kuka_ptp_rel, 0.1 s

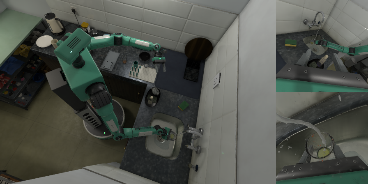R joints -3 26 15 72 -17 -29 -113, 525 -699 792, 60 -60 -54, -78 -60 -20, 59. L joints 71 6 -73 59 -48 64 -58, 645 -177 1174, -32 -88 -35, -93 22 30, 69. Torso joints 802. Base. Camera 80 -659 2223, 24 35 -91, 86 -51 4

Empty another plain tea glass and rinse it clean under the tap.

R: PTP_REL {A1 -0.03, A2 0.00, A3 0.01, A4 0.05, A5 0.00, A6 -0.01, A7 0.00}
R: GRIP(49.4)
L: PTP_REL {A1 0.00, A2 0.03, A3 0.00, A4 0.08, A5 -0.01, A6 -0.03, A7 0.03}
